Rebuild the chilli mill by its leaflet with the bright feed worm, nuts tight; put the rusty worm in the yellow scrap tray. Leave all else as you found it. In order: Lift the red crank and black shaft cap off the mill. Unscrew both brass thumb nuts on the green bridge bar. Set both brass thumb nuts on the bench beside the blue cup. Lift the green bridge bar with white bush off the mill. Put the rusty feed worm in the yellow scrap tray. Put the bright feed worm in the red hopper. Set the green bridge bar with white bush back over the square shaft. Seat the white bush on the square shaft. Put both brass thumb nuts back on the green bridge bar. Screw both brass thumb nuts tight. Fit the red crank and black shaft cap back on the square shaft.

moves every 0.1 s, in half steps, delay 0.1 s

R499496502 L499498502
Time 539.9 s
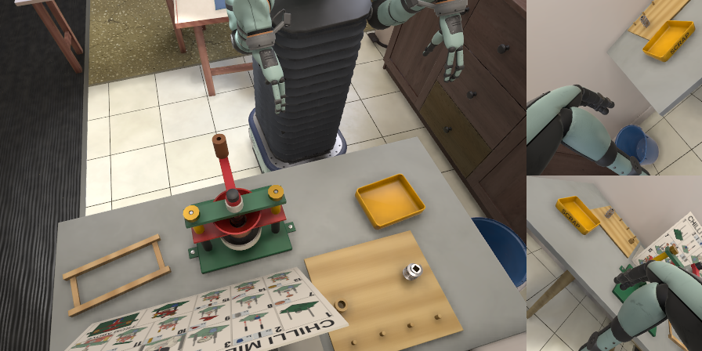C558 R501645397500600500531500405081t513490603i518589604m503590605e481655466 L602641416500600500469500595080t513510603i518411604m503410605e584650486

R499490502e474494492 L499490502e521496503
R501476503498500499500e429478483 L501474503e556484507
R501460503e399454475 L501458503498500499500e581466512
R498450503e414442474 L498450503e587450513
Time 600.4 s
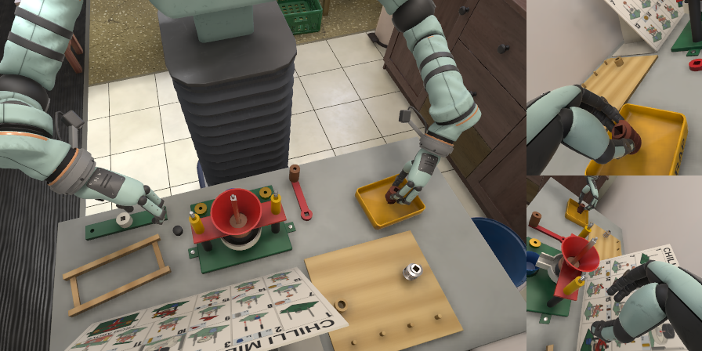C558 R446621308500600500597500474038t513514605i518565606m504565605e382609361 L569668342471596500524507597020t513478604i518445605m504445605e583619436

L499514502
L498506501
hold
hold
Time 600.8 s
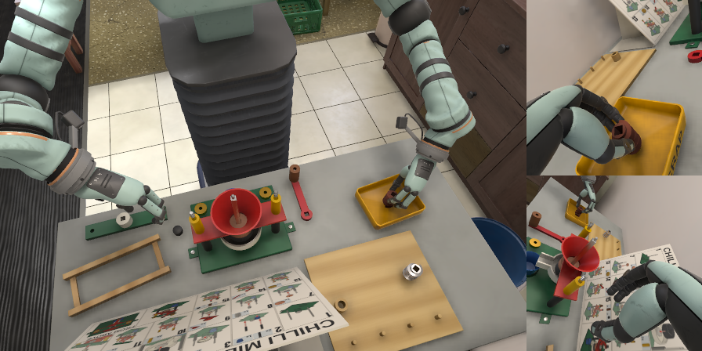C558 R446621308500600500597500474038t513514605i518565606m504565605e382609361 L569672342471596500524507597020t513478604i518445605m504445605e582620435

hold
Lt501488497i499508498m500503499
Lt500499500i500501500m500501500
Lt500501500i500499500m500499500
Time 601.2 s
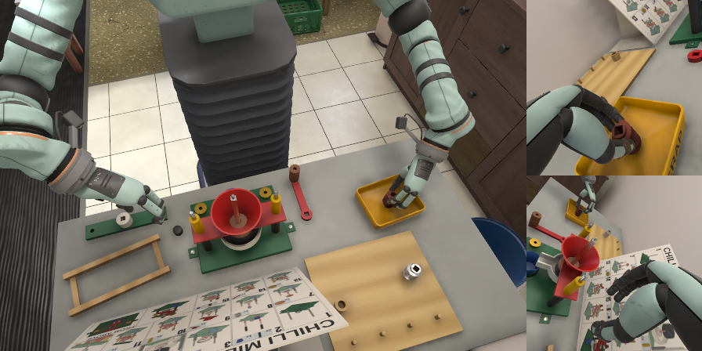C558 R446621308500600500597500474038t513514605i518565606m504565605e382609362 L569672342471596500524507597021t513478604i518444606m504445605e582620435

Lt500501500i500499500m500498500
Lt500501500i500498500m500497500
Lt500502500i500497500m500497500
Lt500507500i500492500m500493500
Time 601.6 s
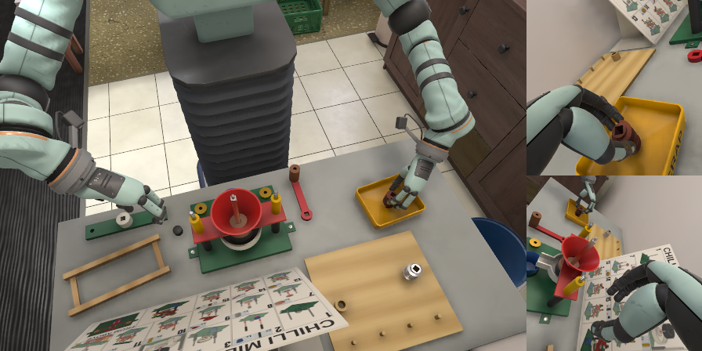C558 R446621308500600500597500474038t513514605i518565606m504565605e382609361 L569672342472596500524507597026t513481605i518442606m504442605e582620435

L499494502t500506500i499494500
L499478502t500504500
L500462500m500498500
L499448496
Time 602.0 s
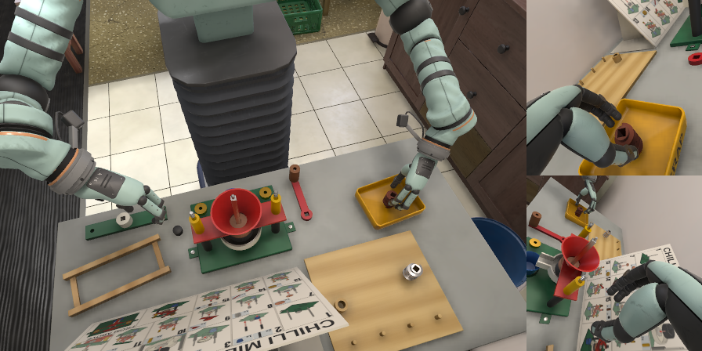C558 R446621308500600500597500474038t513514605i518565606m504565605e382609361 L569669342472596500524507597038t513486605i518436606m504436605e582620435

L499442487500496500500
L502462459500484500500
L506488431500472500500
L507500413500466500500
